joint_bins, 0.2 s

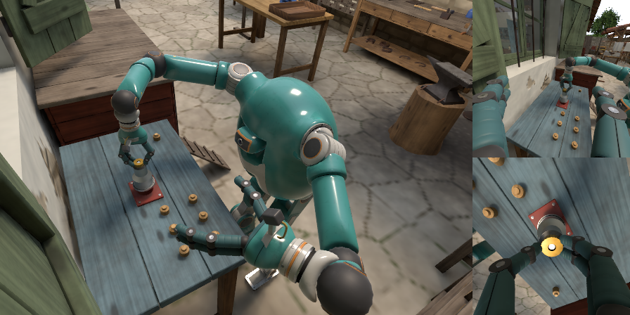R joints 105 56 -72 94 -81 93 -91, 510 -136 161, 1 1 -100, 89 -47 0, 25, tips 0 -22 146, 12 20 146, -12 20 146. L joints 53 65 30 83 -54 90 -123, 470 358 453, 35 -93 -7, -93 -36 2, 126, tips 0 75 145, 12 -74 147, -12 -74 147. Torso joints 451. Base. Camera 612 625 852, -41 -61 -68, -86 51 6

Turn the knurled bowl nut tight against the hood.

129 129 126 128 129 126 212 21 128 129 128 128 128 128 128 128 128 128 128 128 128 128 128 128 255 128 128 128 128 128 128 128 128 128 128 128 128 128
